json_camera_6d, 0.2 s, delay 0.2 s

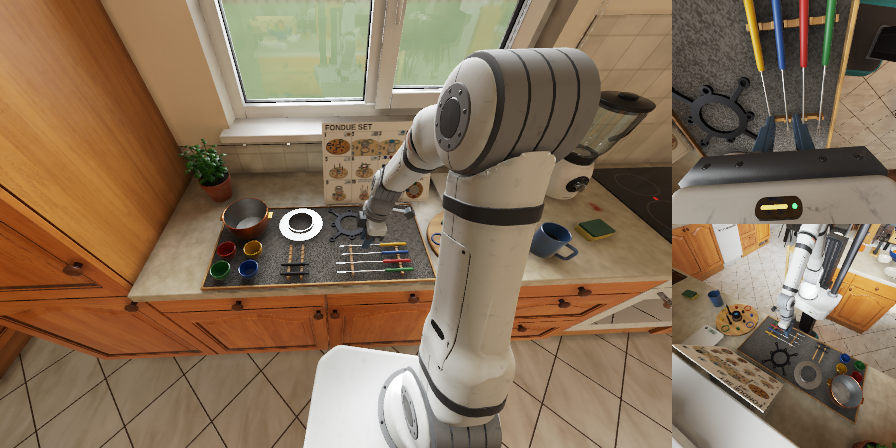R 90 52 756, -16 65 74, 4 75 -65, 25. Base. Camera 687, 0 -66 -75
{"arm": {"position": [0.090, 0.052, 0.756], "rotation": [0.986, 0.074, 0.150, 0.043, 0.755, -0.654], "gripper": 0.025}, "base": [0.000, 0.000, 0.000]}

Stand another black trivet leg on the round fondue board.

{"arm": {"position": [-0.011, 0.082, 0.734], "rotation": [0.896, 0.263, 0.358, 0.041, 0.754, -0.656], "gripper": 0.025}, "base": [0.000, 0.000, 0.000]}
